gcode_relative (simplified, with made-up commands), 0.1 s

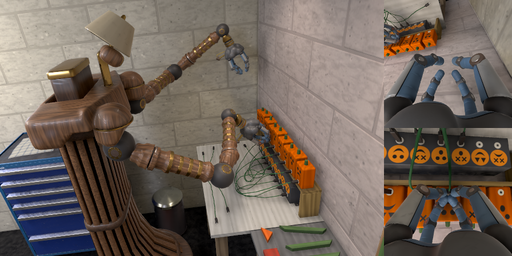R 814 154 189, 78 5 -62, 40 73 55, 3, tips 0 -16 176, 17 4 176, 3 7 172, -7 -3 172. L 771 535 498, 42 -11 -90, -45 84 -31, 34, tips 0 27 179, 27 0 178, 0 -27 179, -27 0 179. Base. Camera 364 -1204 986, 2 90 -44, 99 -7 -10

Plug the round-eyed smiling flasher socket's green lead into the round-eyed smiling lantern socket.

T1 G91 G1 X-3.0 Y0.9 Z0.7 A0.0 B0.0 C0.0 S0.0
T2 G91 G1 X0.5 Y0.0 Z-0.3 A0.0 B0.0 C0.0 S34.4
M100 (base) 0.4 0.0 0.0
